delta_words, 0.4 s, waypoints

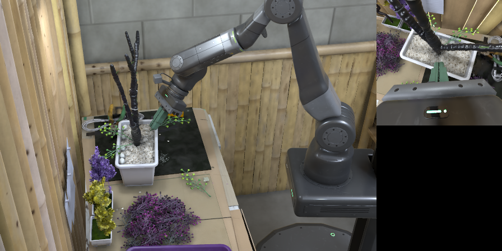R -110 1011 1381, -55 79 -27, -46 -2 89, 2. Base. Camera 1906, 0 59 81, 100 0 0

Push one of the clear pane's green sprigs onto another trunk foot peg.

R left 17 down 24 near 6 cw 2 close 1 B500500500
